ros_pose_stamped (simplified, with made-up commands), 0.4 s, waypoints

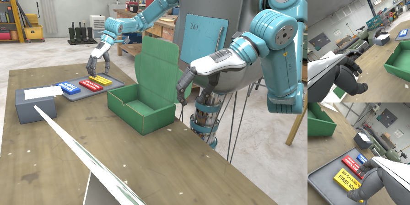R 391 -347 51, 0 0 -100, 98 18 0, 56, tips 15 11 125, 21 82 126, 4 82 126. L 444 243 178, 10 -22 -97, -93 33 -17, 34, tips 15 -23 124, 21 -71 126, 4 -72 125. Base. Camera 823 536 404, -59 -67 -46, -77 64 6
right_pose: {position: {x: 0.3914, y: -0.3472, z: 0.0510}, orientation: {x: -0.640, y: -0.768, z: -0.001, w: 0.002}}
right_gripper: {position: 0.0562}
right_thumb: {thumb_x: 0.0150, thumb_y: 0.0110, thumb_z: 0.1245}
right_index: {index_x: 0.0209, index_y: 0.0822, index_z: 0.1258}
right_middle: {middle_x: 0.0036, middle_y: 0.0823, middle_z: 0.1258}
left_pose: {position: {x: 0.4436, y: 0.2427, z: 0.1782}, orientation: {x: 0.565, y: -0.816, z: 0.121, w: 0.023}}
left_gripper: {position: 0.0336}
left_thumb: {thumb_x: 0.0154, thumb_y: -0.0228, thumb_z: 0.1243}
left_index: {index_x: 0.0211, index_y: -0.0711, index_z: 0.1256}
left_middle: {middle_x: 0.0037, middle_y: -0.0717, middle_z: 0.1252}
base: {forward: 0.0000, left: 0.0000, turn_left: 0.000}

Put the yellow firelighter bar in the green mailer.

right_pose: {position: {x: 0.3916, y: -0.3471, z: 0.0220}, orientation: {x: -0.640, y: -0.768, z: -0.001, w: 0.001}}
right_gripper: {position: 0.0559}
right_thumb: {thumb_x: 0.0151, thumb_y: 0.0117, thumb_z: 0.1245}
right_index: {index_x: 0.0209, index_y: 0.0817, index_z: 0.1258}
right_middle: {middle_x: 0.0036, middle_y: 0.0825, middle_z: 0.1259}
left_gripper: {position: 0.0335}
left_thumb: {thumb_x: 0.0158, thumb_y: -0.0228, thumb_z: 0.1245}
left_index: {index_x: 0.0212, index_y: -0.0711, index_z: 0.1256}
left_middle: {middle_x: 0.0038, middle_y: -0.0721, middle_z: 0.1250}
